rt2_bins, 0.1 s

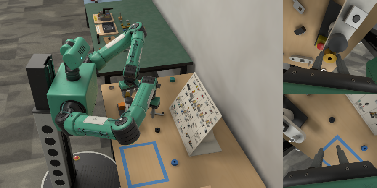R 467 -99 183, 0 0 -100, 94 -35 0, 38. L 330 141 137, -13 24 -96, -87 -49 0, 36. Base. Camera 497 -1443 1325, -4 80 -60, 100 5 -1

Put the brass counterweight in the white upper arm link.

0 128 128 128 128 128 128 166 128 128 128 128 128 128 145 128 128 128
